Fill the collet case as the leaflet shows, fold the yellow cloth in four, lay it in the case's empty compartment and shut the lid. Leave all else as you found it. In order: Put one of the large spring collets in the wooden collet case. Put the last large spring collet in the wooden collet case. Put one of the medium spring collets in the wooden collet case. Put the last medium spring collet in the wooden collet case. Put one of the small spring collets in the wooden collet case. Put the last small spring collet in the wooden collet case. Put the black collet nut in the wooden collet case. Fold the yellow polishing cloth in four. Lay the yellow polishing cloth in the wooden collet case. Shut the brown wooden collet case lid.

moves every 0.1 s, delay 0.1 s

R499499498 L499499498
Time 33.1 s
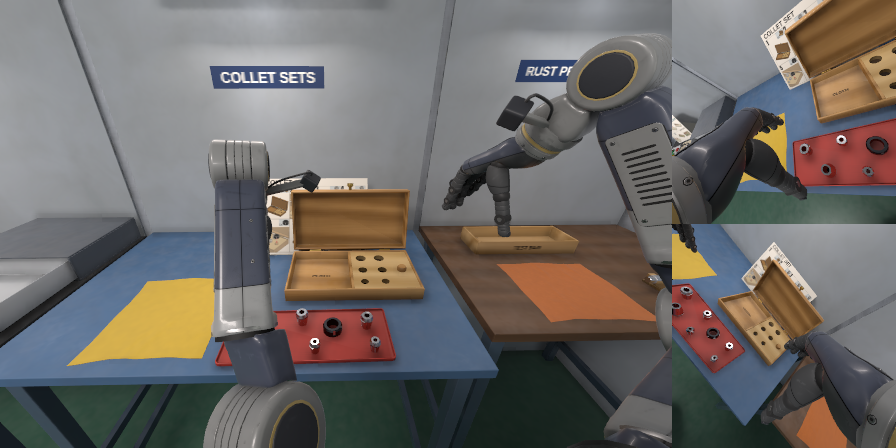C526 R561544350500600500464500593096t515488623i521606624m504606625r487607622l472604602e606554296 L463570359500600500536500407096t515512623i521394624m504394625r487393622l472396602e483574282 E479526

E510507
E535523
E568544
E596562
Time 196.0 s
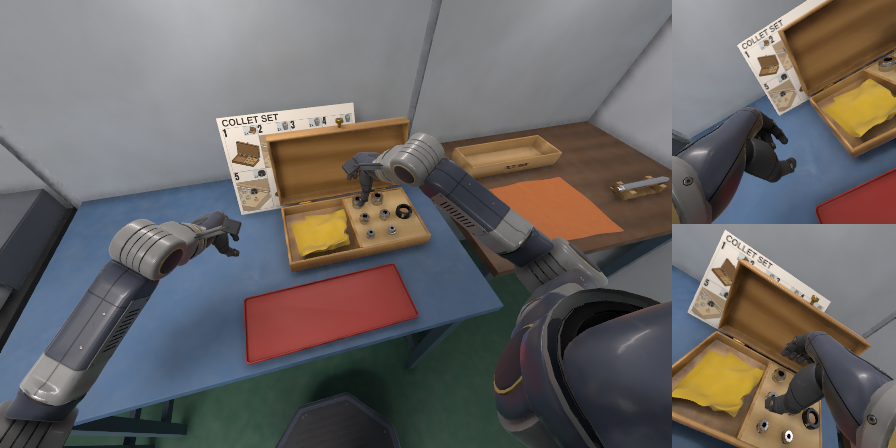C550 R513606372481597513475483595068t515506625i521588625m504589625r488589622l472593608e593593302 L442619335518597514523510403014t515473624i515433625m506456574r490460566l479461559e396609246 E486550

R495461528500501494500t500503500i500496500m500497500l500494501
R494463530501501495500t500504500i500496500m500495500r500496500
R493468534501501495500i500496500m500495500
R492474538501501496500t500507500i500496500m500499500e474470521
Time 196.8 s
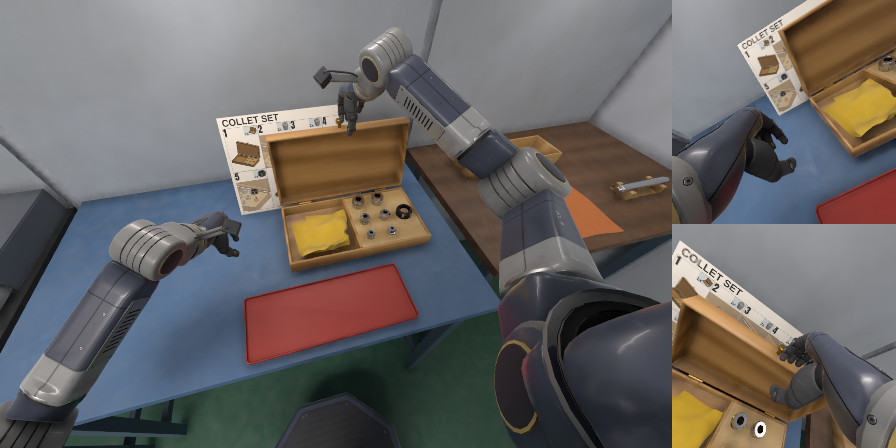C550 R507582406495599512476487596047t516519624i521579625m504583625r488584622l472586609e573565324 L442620335518597514523510403014t515473624i515433625m506456574r490460566l479461559e396609246 E486550

R491498538 L500499499
R493499528
R496499517
hold
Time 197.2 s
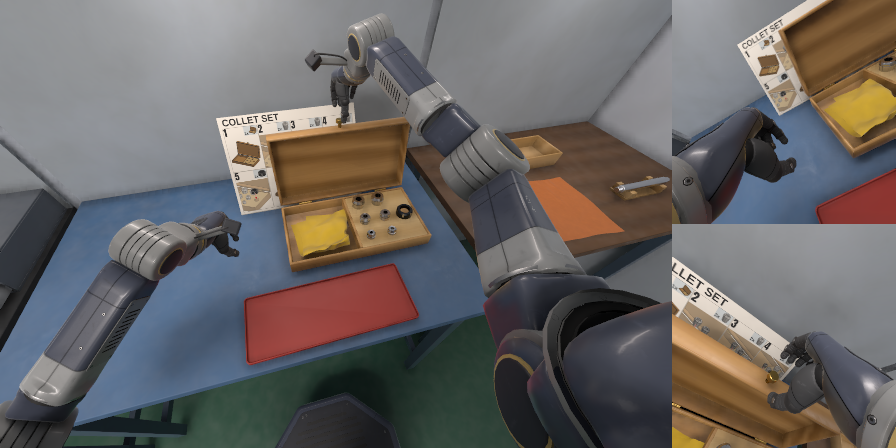C550 R503581420496599512475487596058t514511624i521583625m504583625r488584622l472586609e557558327 L442619335518597514523510403014t515473624i515433625m506456574r490460566l479461559e397609246 E486550

R502500500
R502501499
hold
hold
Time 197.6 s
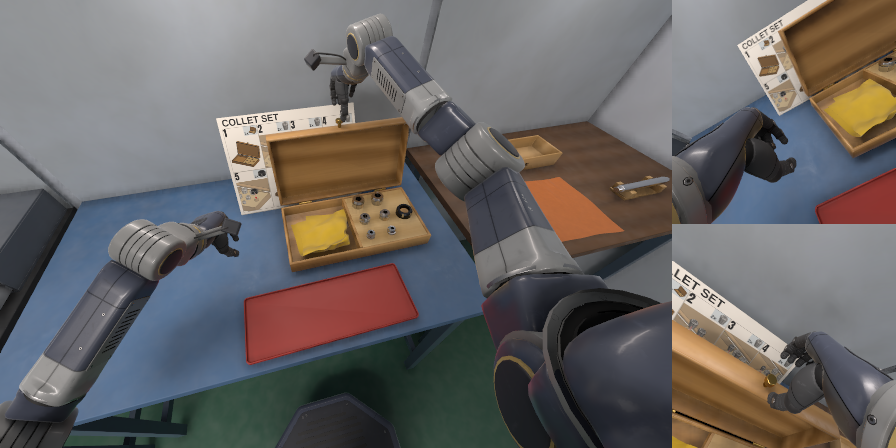C550 R503581422496599513475486596058t514511624i521583625m504583625r488584622l472586609e554557328 L442619335518597514523510403014t515473624i515433625m506456574r490460566l479461559e396609246 E486550

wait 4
R501499498
hold
hold
R501510496
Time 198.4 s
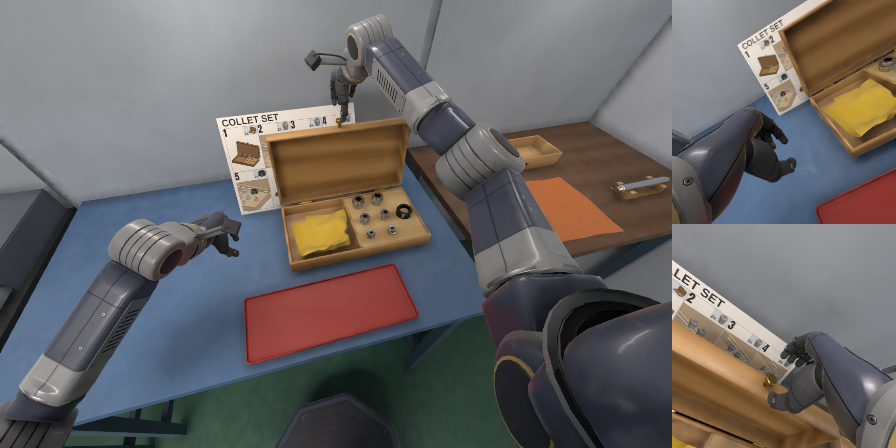C550 R503581422496599513475486596058t514511624i521583625m504583625r488584622l472586609e555558328 L442619335518597514523510403014t515473624i515433625m506456574r490460566l479461559e396609246 E486550

R502522494
R503532493e510520498
R504535490501500500500e515520497
R506523477503500500500e528523492
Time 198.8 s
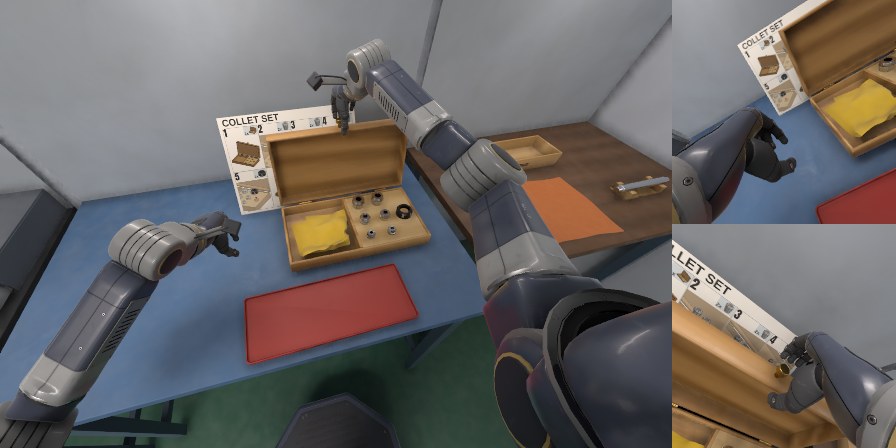C550 R504593420496599513475486596058t514511624i521583625m504583625r488584622l472586609e558564327 L442619335518597514523510403014t515473624i515433625m506456574r490460566l479461559e397609246 E486550

R509507462505500501500e538523488
R512499452507500502500e544523482
R514497447508500502500e541523479
R514501446507500502500i500498500m500498500e536524476
